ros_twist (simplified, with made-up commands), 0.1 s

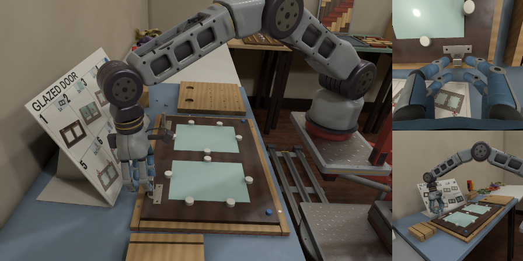R 902 353 885, -14 0 -99, 0 100 0, 28, tips 18 -22 146, 18 22 147, -18 19 146, -18 -18 146. Base. Camera 800 875 1356, -3 -85 -53, -100 0 5

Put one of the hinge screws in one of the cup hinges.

twist: {linear: {x: 0.000, y: 0.000, z: 0.000}, angular: {x: 0.00, y: 0.00, z: 0.00}}
gripper: {position: 0.029}
thumb: {thumb_x: 0.000, thumb_y: 0.000, thumb_z: 0.000}
index: {index_x: 0.000, index_y: 0.000, index_z: 0.000}
middle: {middle_x: 0.000, middle_y: 0.000, middle_z: 0.000}
ring: {ring_x: 0.000, ring_y: 0.000, ring_z: 0.000}
cmd_vel: {linear: {x: 0.000, y: 0.000}, angular: {z: 0.00}}
